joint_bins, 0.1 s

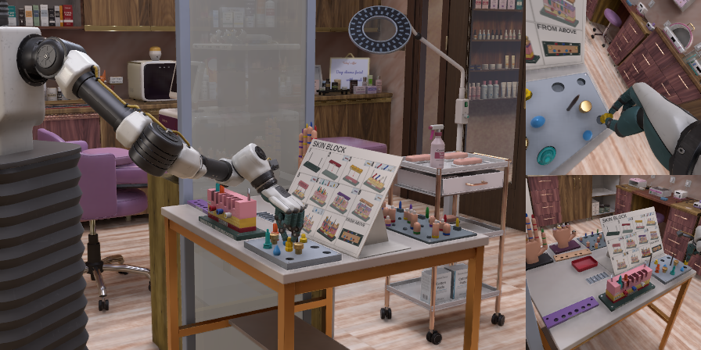R joints -13 55 85 17 -75 98, 299 -659 78, 1 0 -100, -3 -100 0, 1, tips 15 35 124, 16 57 126, 6 44 68, -10 40 59, -21 39 54. Torso joints 438. Base. Camera -1363 -1357 588, 89 41 -19, 42 -91 0

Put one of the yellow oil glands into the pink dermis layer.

132 124 134 123 122 121 0 128 128 128 128 128 128 128 128 128 128 128 128 128 128 128 128 128 128 128
